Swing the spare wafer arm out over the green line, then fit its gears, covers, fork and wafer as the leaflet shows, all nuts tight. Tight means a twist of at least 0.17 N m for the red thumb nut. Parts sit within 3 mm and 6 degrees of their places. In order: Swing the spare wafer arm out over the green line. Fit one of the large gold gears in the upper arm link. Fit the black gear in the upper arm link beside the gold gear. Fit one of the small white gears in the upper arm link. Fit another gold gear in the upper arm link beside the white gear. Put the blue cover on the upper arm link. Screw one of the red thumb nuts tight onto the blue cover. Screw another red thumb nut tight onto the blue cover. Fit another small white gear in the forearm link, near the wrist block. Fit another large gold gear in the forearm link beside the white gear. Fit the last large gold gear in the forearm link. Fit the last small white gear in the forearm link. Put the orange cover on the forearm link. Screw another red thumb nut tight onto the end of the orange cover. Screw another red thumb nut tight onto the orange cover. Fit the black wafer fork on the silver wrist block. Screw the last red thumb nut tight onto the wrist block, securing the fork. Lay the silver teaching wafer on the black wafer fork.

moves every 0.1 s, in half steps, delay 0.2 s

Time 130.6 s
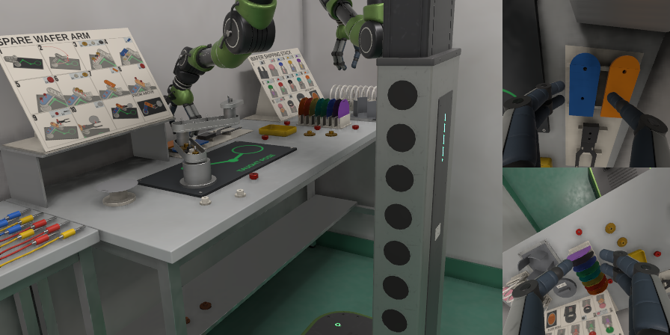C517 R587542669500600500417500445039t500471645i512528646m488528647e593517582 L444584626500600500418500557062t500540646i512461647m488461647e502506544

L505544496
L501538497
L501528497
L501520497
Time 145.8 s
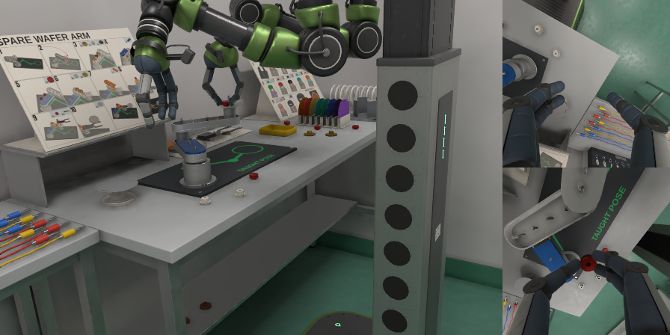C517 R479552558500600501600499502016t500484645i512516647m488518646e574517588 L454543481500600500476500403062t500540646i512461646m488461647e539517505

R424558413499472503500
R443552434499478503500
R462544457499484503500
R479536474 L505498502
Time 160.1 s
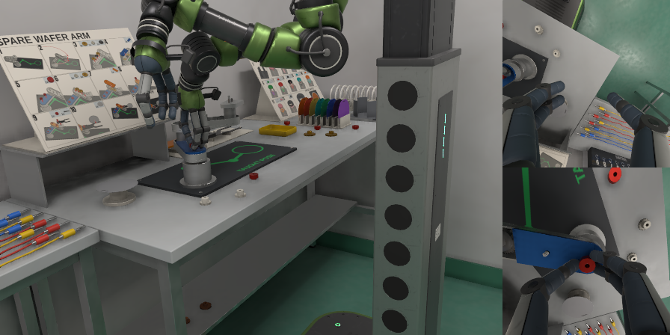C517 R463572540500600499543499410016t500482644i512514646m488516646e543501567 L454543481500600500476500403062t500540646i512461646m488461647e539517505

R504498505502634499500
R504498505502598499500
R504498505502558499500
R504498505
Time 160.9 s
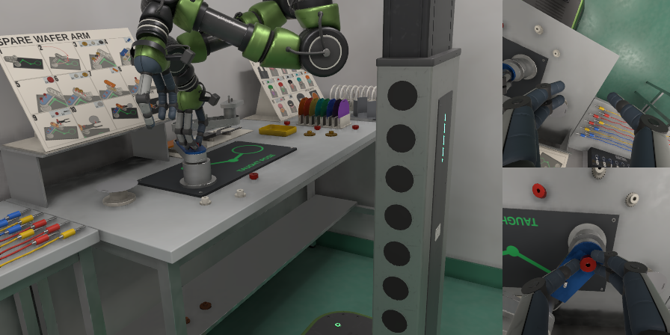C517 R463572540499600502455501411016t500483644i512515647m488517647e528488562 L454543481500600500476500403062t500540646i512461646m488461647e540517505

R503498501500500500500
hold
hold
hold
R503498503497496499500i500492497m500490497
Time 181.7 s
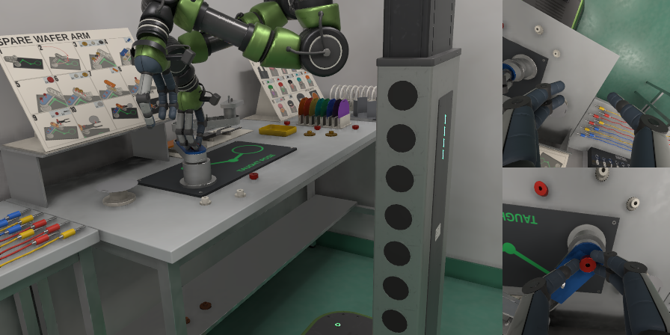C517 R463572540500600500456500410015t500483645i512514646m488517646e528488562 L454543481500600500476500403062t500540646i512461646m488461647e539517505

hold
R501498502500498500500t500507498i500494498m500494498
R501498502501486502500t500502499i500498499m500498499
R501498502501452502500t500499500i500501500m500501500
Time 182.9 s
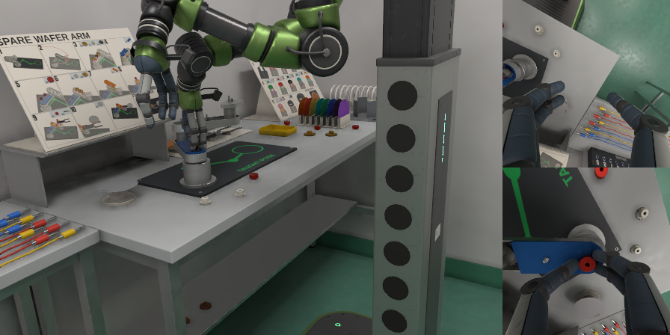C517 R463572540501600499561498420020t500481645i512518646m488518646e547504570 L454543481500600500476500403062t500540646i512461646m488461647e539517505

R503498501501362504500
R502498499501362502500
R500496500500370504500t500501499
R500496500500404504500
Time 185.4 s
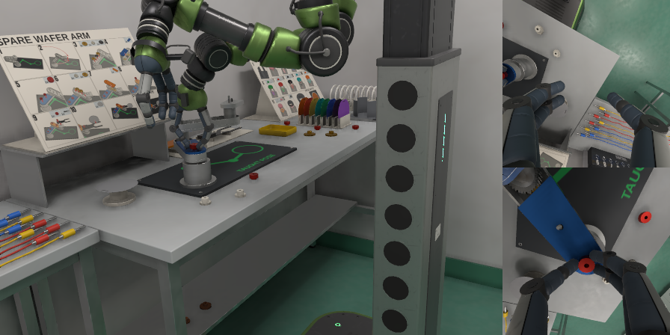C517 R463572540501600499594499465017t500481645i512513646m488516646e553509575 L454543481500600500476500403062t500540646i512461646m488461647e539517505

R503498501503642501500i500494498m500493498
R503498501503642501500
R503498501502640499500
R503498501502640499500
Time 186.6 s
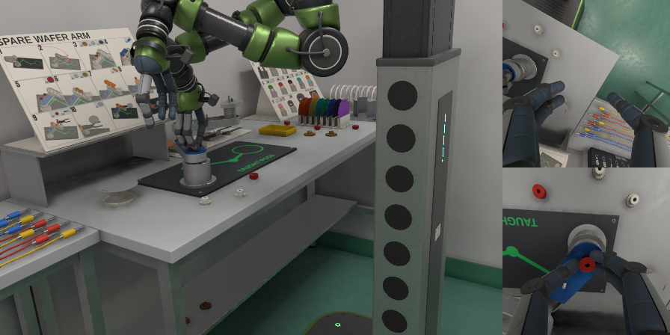C517 R463572540501600501455502411016t500482644i512514646m488516646e526486561 L454543481500600500476500403062t500540646i512461646m488461647e539517505

hold
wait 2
R503498503498496501500t500506498i500494498
R501498504498486501500t500502499i500497499m500497499
R501498504496454500500t500499500i500501500m500501500
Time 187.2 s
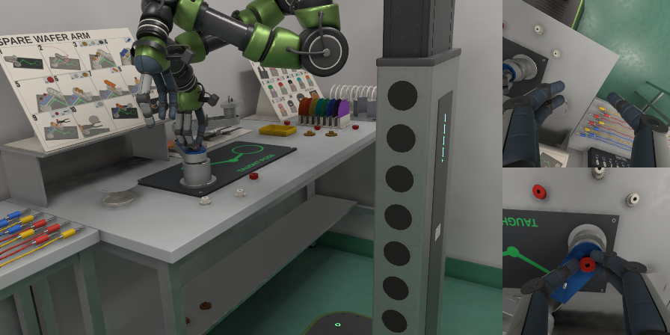C517 R463572540500600502455502411016t500482644i512514646m488516646e526486561 L454543481500600500476500403062t500540646i512461646m488461647e539517505

R501498502497418499500t500498500i500502500m500502500
R501500502497390499500
R503498501500378500500
R503498503500372500500
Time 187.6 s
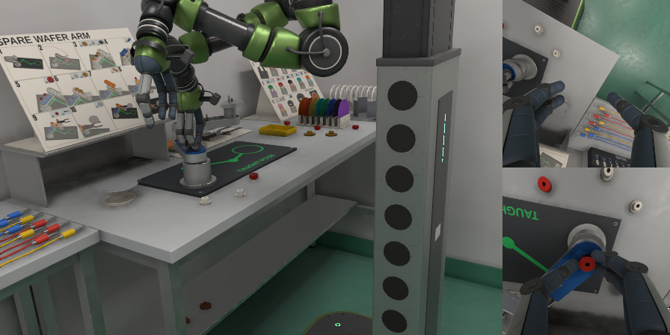C517 R463572540500600500480500402020t500480644i512517647m488518646e533493563 L454543481500600500476500403062t500540646i512461646m488461647e539517505

R503498501501372502500i500498499
R503498501501370502500t500501500
R503498501501378502500t500502500
R501498504501410502500
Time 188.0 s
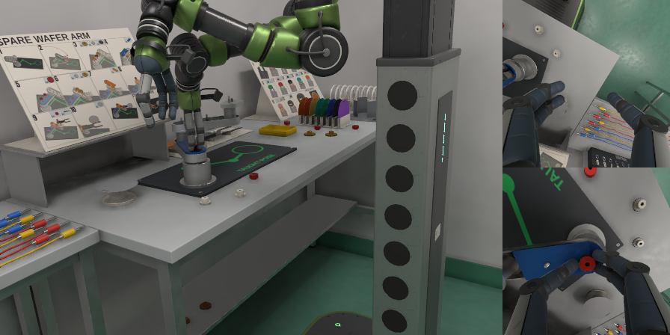C517 R462572540501600499547499412021t500480644i512517646m488518646e545503569 L454543481500600500476500403062t500540646i512461646m488461647e539517505

R501498504i500499500
Rt500502500
hold
R502498499501498502500t500501500
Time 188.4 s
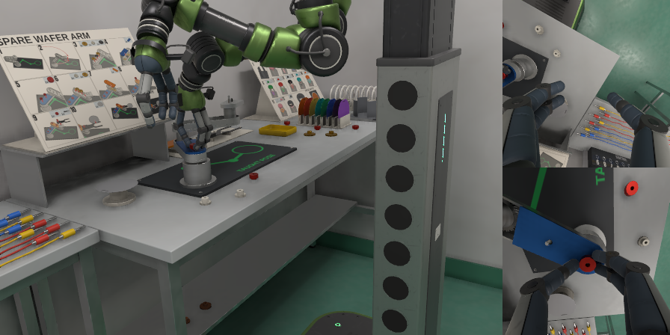C517 R462572540501600500582499443019t500482644i512517646m488519646e551507573 L454543482500600500476500403062t500540646i512461646m488461647e539517505

Ri500498500
Rt500500499
Rt500498501i500499500m500496500
Ri500501500
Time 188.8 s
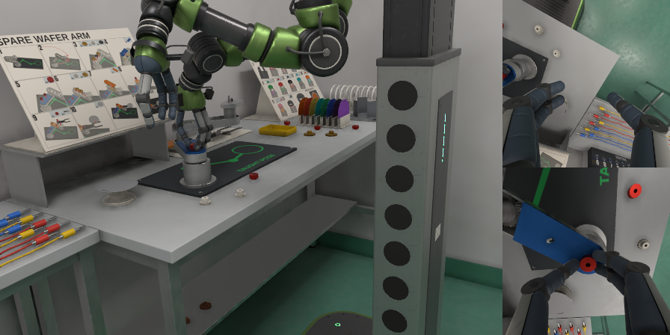C517 R462572540500600501583500444019t500482645i512517647m488519646e551507573 L454543481500600500476500403062t500540646i512461646m488461647e539517505

Ri500499500m500501500
Rt500503499i500496499m500498499
Rt500508497i500493498m500495498
Rt500510496i500491497m500492497
R503498501500506500500t500506498i500493498m500494498
R504498500500540500500t500505499
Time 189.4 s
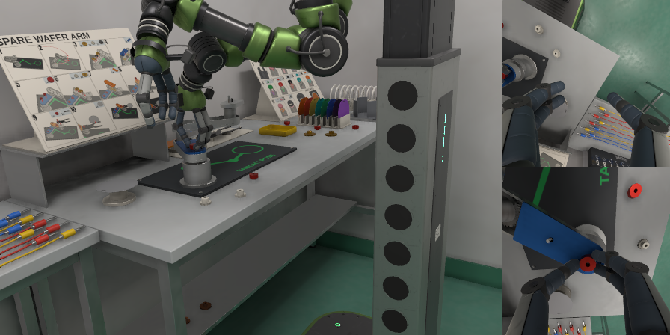C517 R462572540500600501583500444017t500483644i512516646m488517646e551507573 L454543481500600500476500403062t500540646i512461646m488461647e539517505

R504498500500578500500m500495499
R504498500500610500500
R505498502500624500500m500496499
R505498502500630500500t500507497m500495498
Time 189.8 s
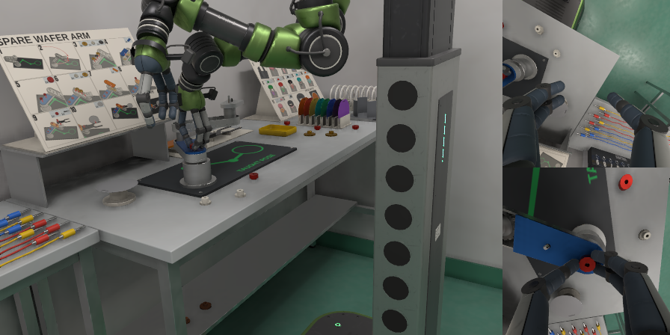C517 R463572540501600500561499421016t500482645i512515646m488516646e547504570 L454543481500600500476500403062t500540646i512461646m488461647e539517505

R505498502500632500500t500508497i500493498
R504498500502634499500t500509497m500494498
R505496502502626499500
R505496502501592497500
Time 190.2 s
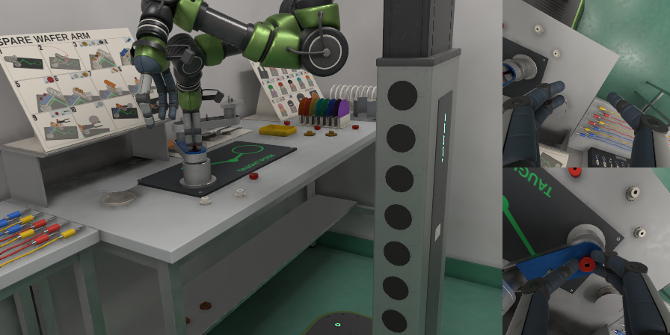C517 R463573540500600499494499400016t500483645i512515646m488516646e535495564 L454543481500600500476500403062t500540646i512461646m488461647e539517505

R505496502501554497500t500509497
hold
hold
Rt500505498i500495498m500496499
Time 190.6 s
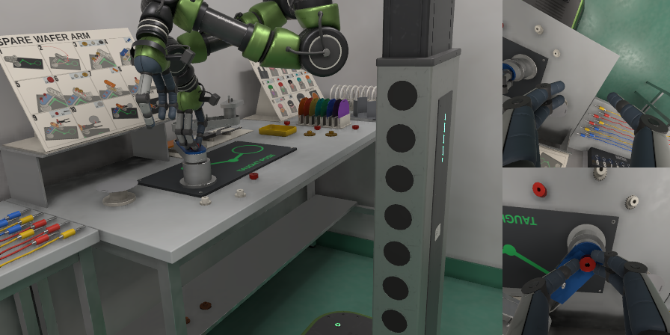C517 R463572540500600500456500410016t500483645i512515647m488516646e528488562 L454543481500600500476500403062t500540646i512461646m488461647e539517505

hold
Rt500504499i500496499m500497499
R503498501500496500500t500501500i500498500m500498500
R503498501501486502500t500499500i500501500m500501500
R501498502501448502500t500498500i500502500m500502500
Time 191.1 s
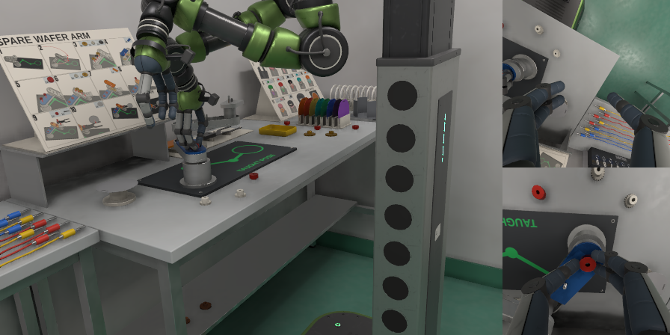C517 R463572540501600500455500411017t500483645i512516647m488517647e527487562 L454543481500600500476500403062t500540646i512461646m488461647e540517505

R501498502501408502500
R500498500501374502500
R503498501501360502500
R503498501503354501500
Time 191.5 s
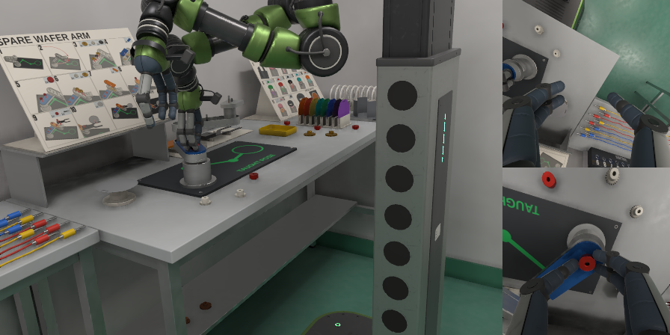C517 R462572540500600499493499400021t500480645i512518647m488519647e534494564 L454543481500600500476500403062t500540646i512461646m488461647e539517505

R503498501503352501500
R503498501503352501500
R501498502501358504500
R501496502501396504500t500501499
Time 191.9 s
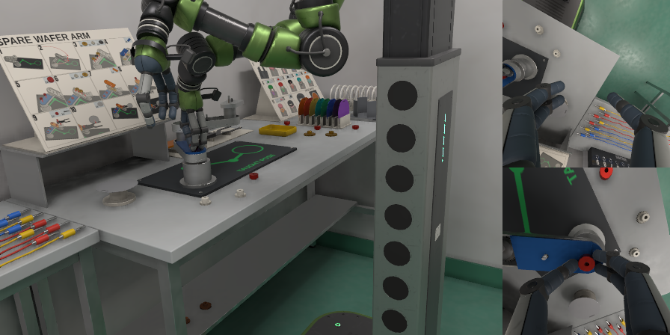C517 R463572540502600499567499426022t500480645i512518647m488519647e548505570 L454543481500600500476500403062t500540646i512461646m488461647e539517505

hold
Rt500501500i500502500
R503498501499492503500
hold
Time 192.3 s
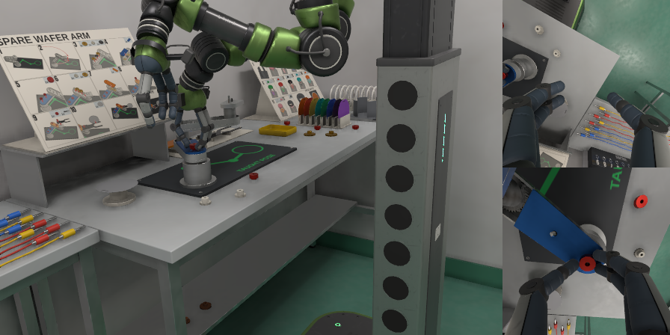C517 R462572540500600500592500462021t500481644i512519647m488519647e554509575 L454543482500600500476500403062t500540646i512461646m488461647e539517505

hold
hold
Rt500502501i500495500m500496500
Rt500503501i500494500m500495500
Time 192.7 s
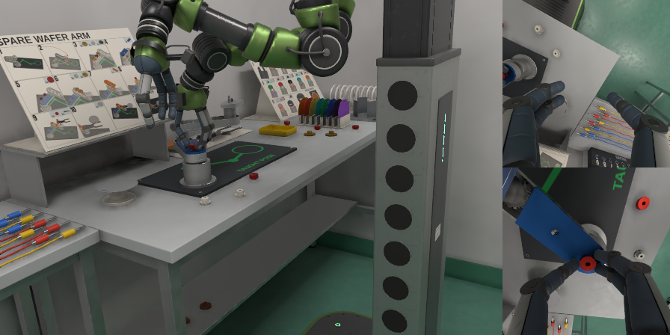C517 R462572540500600500593500463021t500481645i512520647m488519647e554509575 L454543481500600500476500403062t500540646i512461646m488461647e539517505

Rt500504501i500494500m500495500
Rt500504499i500496499m500497499
Rt500513494i500490495m500490496
Rt500521489i500483492m500483493
R503500501500502500500t500517491i500486494m500486494
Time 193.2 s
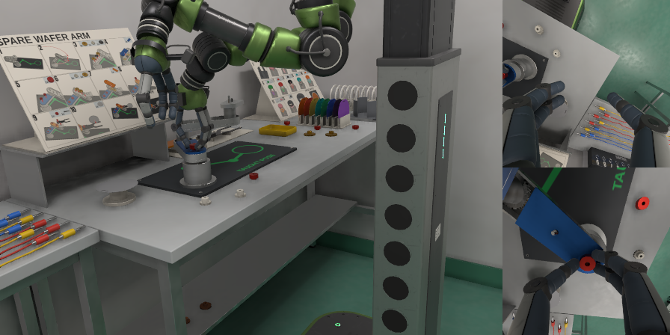C517 R462572540500600500593500463016t500483646i512516647m488517647e554509575 L454543481500600500476500403062t500540646i512461646m488461647e539517505

R503498501500516500500t500515493i500488495m500487495
R504498500500532500500
R504498500500546500500
R503498501500556500500
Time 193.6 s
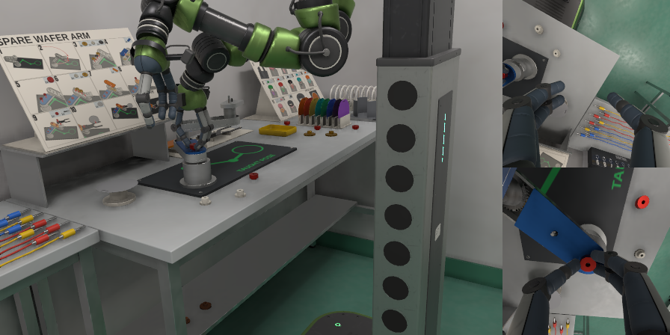C517 R462572540500600500590500457014t500484644i512515646m488516646e554509575 L454543481500600500476500403062t500540646i512461646m488461647e539517505

R503498501500560500500
R503498501502562499500
R503498501503564501500i500489496
R503498501503564501500t500517493i500487495m500485494
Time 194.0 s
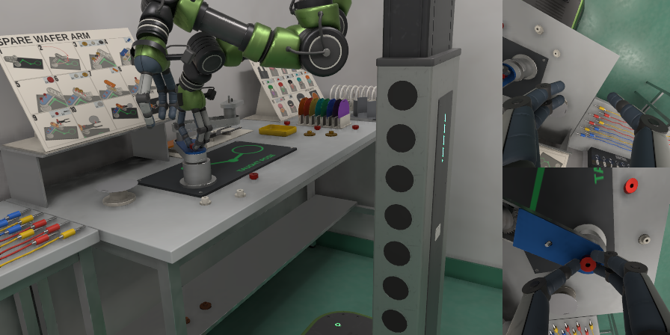C517 R462572540500600500572500431014t500484644i512515646m488516646e550506571 L454543481500600500476500403062t500540646i512461646m488461647e539517505

R503498501501564502500t500516493i500488495m500486494
R503498501500564500500t500517493i500487495m500485494
R503498501500564500500t500516494i500488496m500486495
R503496501500564500500t500517493i500487495m500485494
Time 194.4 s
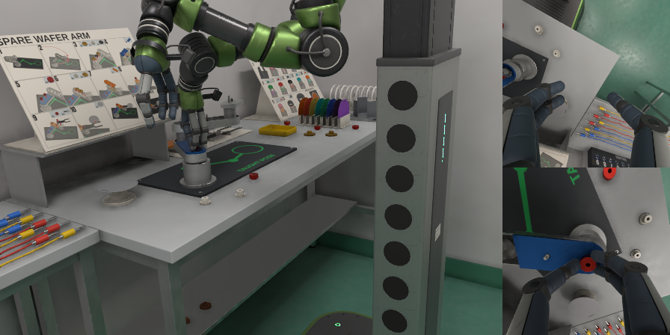C517 R463572541500600500544500410014t500484644i512515646m488516646e544502568 L454543481500600500476500403062t500540646i512461646m488461647e539517505

R503498501502564499500t500519491i500485494m500483493
R501498502502564499500t500522489i500484493m500482492
R501498502500564500500t500521490
R501496502500564500500m500481492
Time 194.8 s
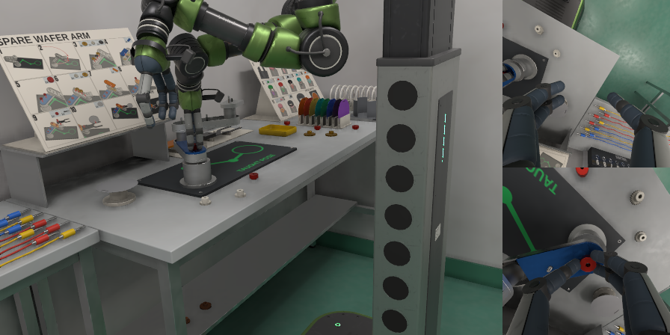C517 R463572541500600501511501401014t500484644i512515646m488516646e538497565 L454543481500600500476500403062t500540646i512461646m488461647e539517505

R501496502500564500500
R501496502500562500500
R501496502500550500500
R501496502500536500500
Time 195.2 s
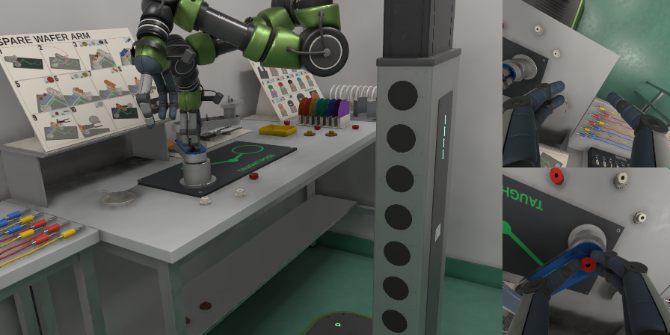C517 R463572540500600501477501403014t500484644i512515646m488516646e531491563 L454543481500600500476500403062t500540646i512461646m488461647e539517505

R501496502500524500500
R501496502500518500500
R501498502500516500500
R501498502500516500500
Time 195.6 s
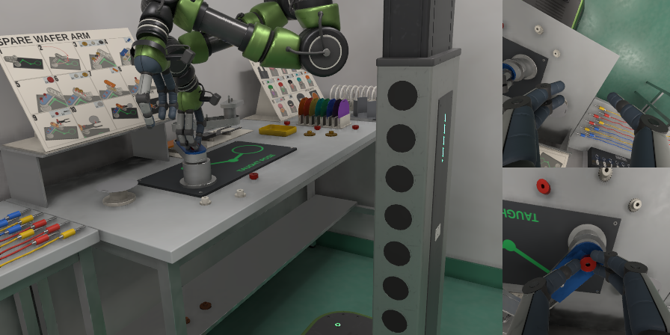C517 R463572540500600501461501408014t500484644i512515646m488516646e528488562 L454543481500600500476500403062t500540646i512461646m488461647e539517505

hold
hold
hold
hold
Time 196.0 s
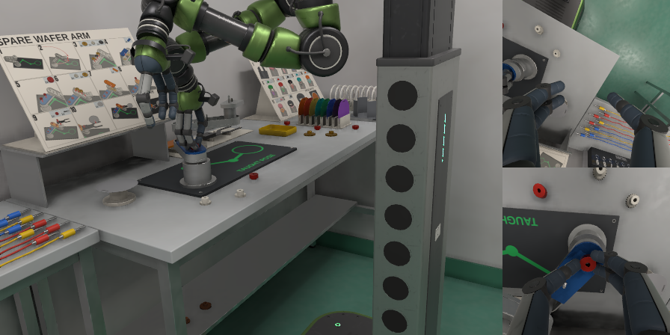C517 R463572540500600501456501410014t500484644i512515646m488516646e527486562 L454543481500600500476500403062t500540646i512461646m488461647e539517505

Rt500516493i500488495m500485494
Rt500506498i500496499m500495499
Rt500499500i500501500m500501500
Rt500498500i500502500m500502500
Rt500497500i500502500m500502500
hold
R503498501
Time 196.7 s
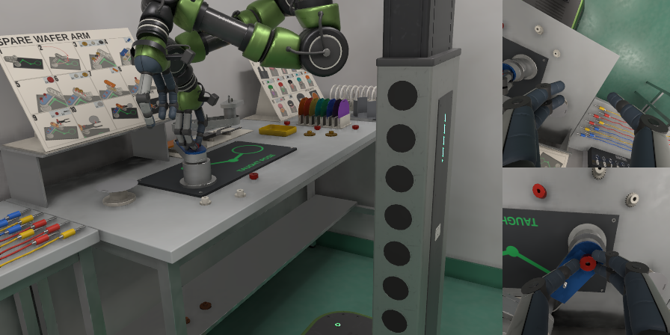C517 R463572541500600501455501411019t500482644i512518646m488518647e526486562 L454543481500600500476500403062t500540646i512461646m488461647e539517505

Rt500501500
Rt500501500
Ri500500499
hold
R504498500498496501500
R504500500498486501500
R504500500498448501500i500499500
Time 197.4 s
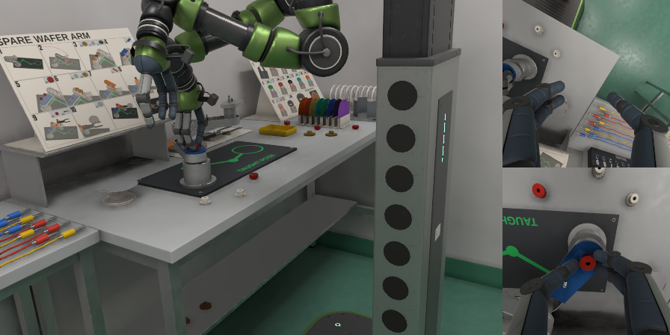C517 R463572541500600501455501411021t500481644i512519646m488519647e527486562 L454543481500600500476500403062t500540646i512461646m488461647e539517505

R503500501498408501500
R503500501500376500500
R503498501501360502500
R503498501503354501500
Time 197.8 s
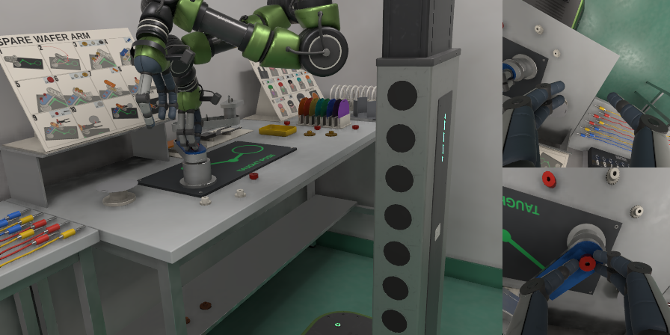C517 R462573540501600499493499400021t500481645i512518646m488519646e534494564 L454543481500600500476500403062t500540646i512461646m488461647e539517505

R503498501503352501500
R501498502501352502500t500501499m500501499
R501498502501360504500
R501496502500396504500m500501500
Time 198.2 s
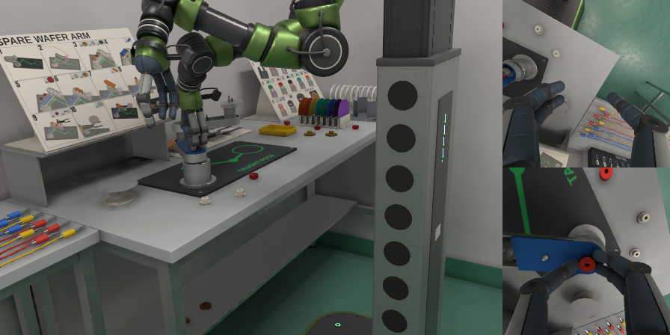C517 R463573540502600500566498425021t500481644i512518646m488519646e547505570 L454543481500600500476500403062t500540646i512461646m488461647e539517505

hold
hold
hold
hold
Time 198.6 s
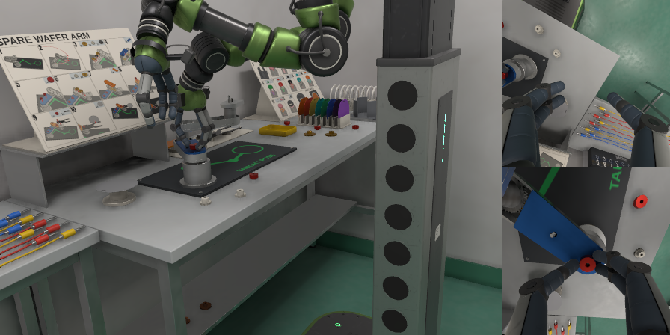C517 R462572540501600500592499461021t500481644i512518646m488520646e554509575 L454543482500600500476500403062t500540646i512461646m488461647e539517505

hold
Rt500500502i500498501m500497501
Rt500501502i500497501m500496501
Rt500502501i500496500m500495500
Rt500504500i500495500m500497499
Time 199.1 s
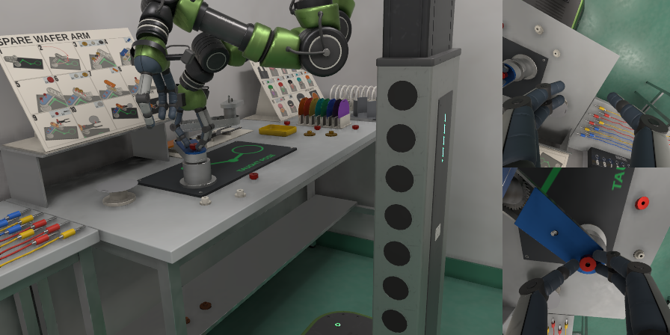C517 R462572540500600500593500462020t500481645i512518646m488519647e554509575 L454543481500600500476500403062t500540646i512461646m488461647e539517505

Rt500505498i500496498m500495498
Rt500513494i500490496m500489496
Rt500521490i500484493m500482493
Rt500523489i500482492m500481492
R503498501501502502500m500481492
R503498501501514502500t500521490
R503498501500530500500
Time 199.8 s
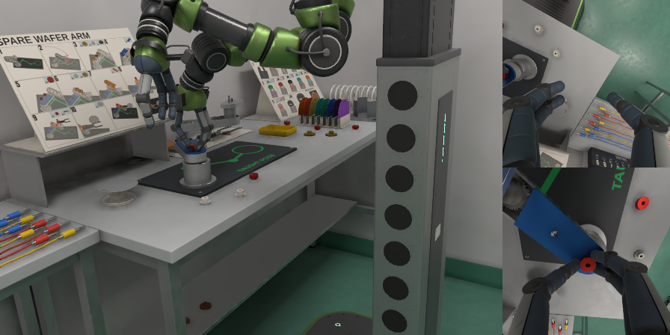C517 R462572540501600500593499462014t500484644i512515646m488516646e554509575 L454543481500600500476500403062t500540646i512461646m488461647e539517505

R503498501500546500500i500483493
R503498501500556500500
R503498501500562500500
R504498500500562500500
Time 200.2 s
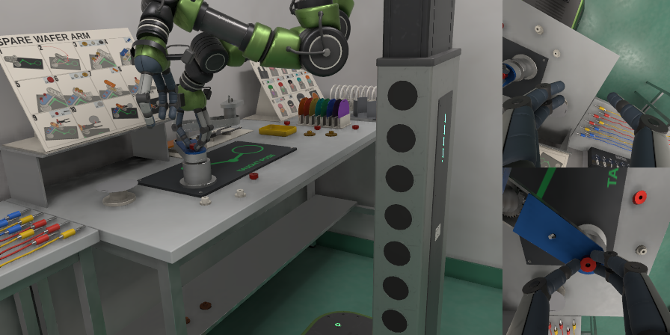C517 R462572540500600500585499448014t500484644i512514646m488517647e552508573 L454543481500600500476500403062t500540646i512461646m488461647e539517505

R502496499501552502500i500485494m500479491
R501496497503540501500
R499496498503530501500i500488495
R499498498500524500500
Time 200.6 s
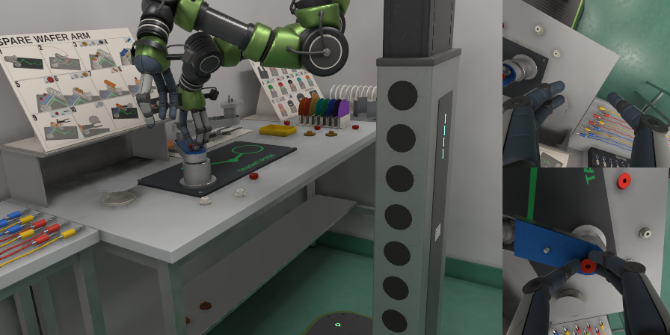C517 R463573541500600500565499424013t500485644i512511645m488518647e548505570 L454543482500600500476500403062t500540646i512461646m488461647e539517505

R502498499500496500500
hold
hold
hold
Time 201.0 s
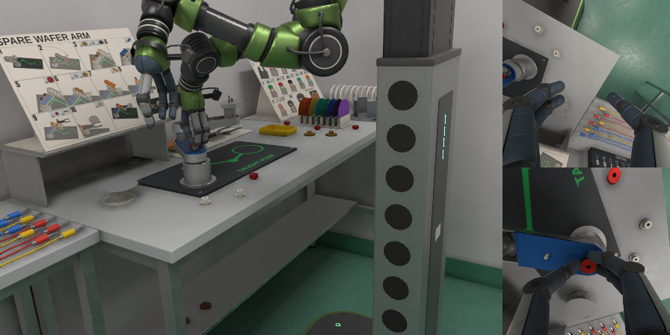C517 R463573541501600500559500419013t500485644i512510645m488518647e547505570 L454543481500600500476500403062t500540646i512461646m488461647e539517505

R502498499
Rt500516493i500492497m500483494
Rt500506498i500497499m500494498
Rt500499500i500501500m500501500
Rt500498500i500502500m500502500
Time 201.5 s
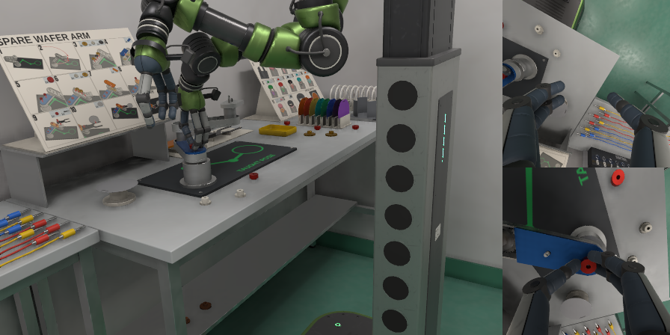C517 R463572541501600500562500422016t500483644i512512646m488519647e547505570 L454543481500600500476500403062t500540646i512461646m488461647e539517505

Rt500497500i500503500m500503500
Rt500496500i500504500m500504500
Rt500494501i500511501m500505500
Ri500512501
Ri500511501m500501500
Ri500503500
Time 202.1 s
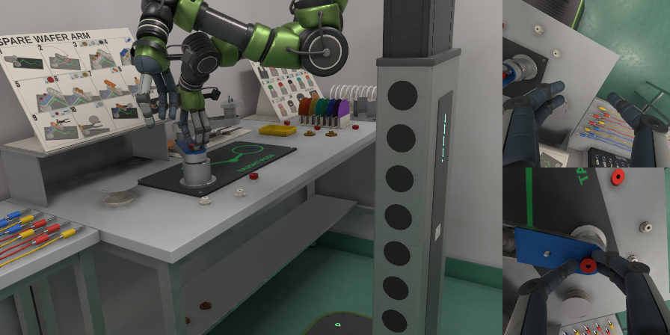C517 R463572541500600500562500421029t500477645i512521646m488524647e547505570 L454543481500600500476500403062t500540646i512461646m488461647e539517505

hold
Ri500498500
hold
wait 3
R503496501t500499500
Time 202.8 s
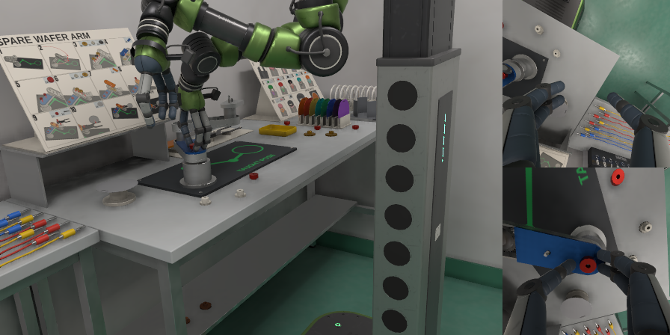C517 R463572541501600500562500422031t500476645i512524647m488524647e547505570 L454543481500600500476500403062t500540646i512461646m488461647e539517505

R504478500
R508458503500502500500
R522442513500504500500
R540436526500508500500
R565436546500510500500
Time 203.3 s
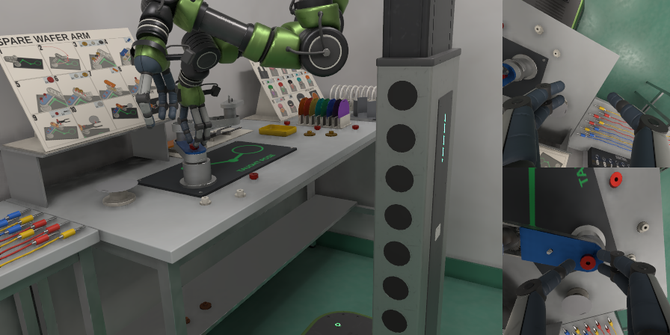C517 R464568541500600500561500421032t500475645i512524647m488524647e549506571 L454543481500600500476500403062t500540646i512461646m488461647e539517505

R586440562500514500500
R603446578500518500500
R614450591500520500500
R619456604500522500500
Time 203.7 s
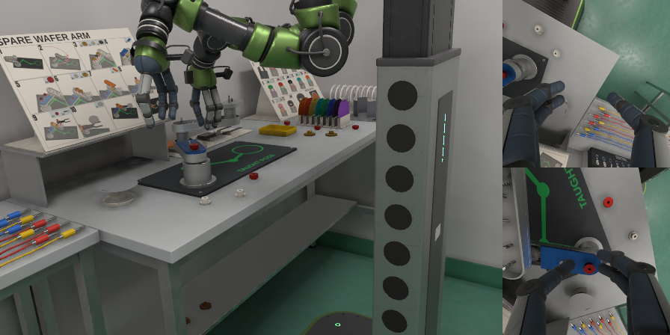C517 R475558550500600500556500417032t500475645i512524647m488524647e559512578 L454543481500600500476500403062t500540646i512461646m488461647e539517505

R621460614502522499500
R618466624501524497500
R616472629501526497500
R612476635501530497500
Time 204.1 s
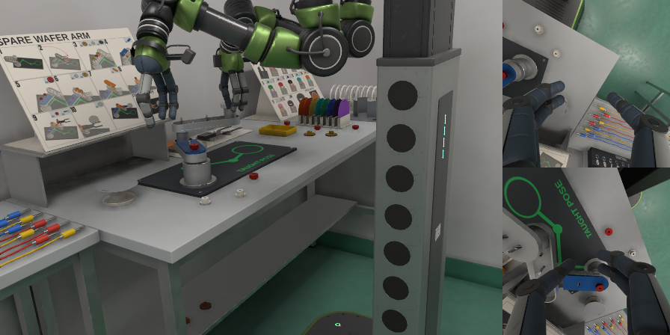C517 R493551567499600500545500411032t500475645i512524647m488524647e576517588 L454543481500600500476500403062t500540646i512461646m488461647e539517505

R608480637502532499500
R603482636502536499500
R600484637502540499500
R595486637502546499500
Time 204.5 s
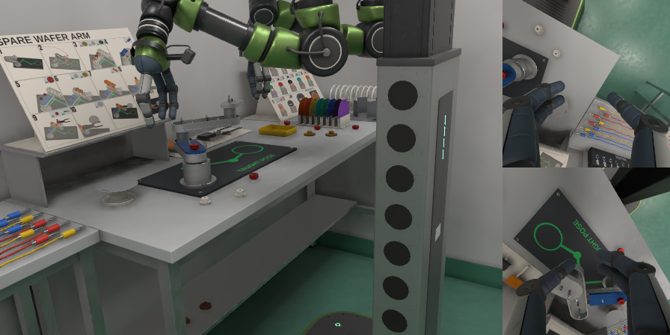C517 R509548588500600499530499405032t500475645i512524647m488524647e593518596 L454543482500600500476500403062t500540646i512461646m488461647e539517505

R593488636502548499500
R592488634502552499500
R591488632502554499500
R590486628502558499500
